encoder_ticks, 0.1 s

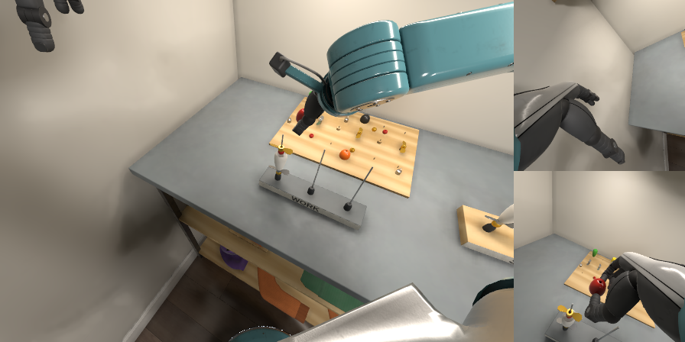R joints 123 55 -105 139 60 -97 140, 462 -233 1046, 31 21 -93, 63 -77 4, 15, tips 17 25 106, 18 65 107, 6 44 65. L joints 119 19 -63 93 70 -115 58, 500 92 1246, 3 14 -99, -100 6 -2, 96, tips 15 12 123, 21 -106 124, 4 -106 125. Torso joints 275. Base. Head -19 50. Camera 153 -25 1325, 60 -21 -77, -33 -95 0
3444,2673,851,3631,2734,950,3638,15,17,25,106,18,65,107,6,44,65,3401,2269,1331,3110,2849,744,2711,96,15,12,123,21,-106,124,4,-106,125,275,0,0,2048,1831,2622

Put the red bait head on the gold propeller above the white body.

3421,2611,860,3628,2737,943,3686,13,17,25,105,19,62,106,6,44,66,3398,2269,1330,3112,2848,746,2713,96,15,12,123,21,-106,124,4,-106,125,277,0,0,2048,1833,2622
